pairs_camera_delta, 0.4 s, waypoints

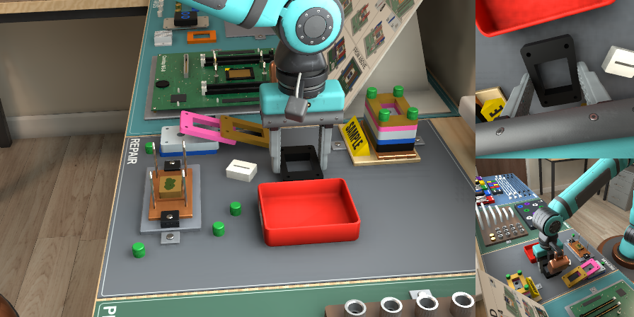R 90 5 881, 3 84 54, -100 6 -3, 57. Camera 506, -3 -84 -55

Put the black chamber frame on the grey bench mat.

position x=+0 y=+4 z=+2 grip=+15
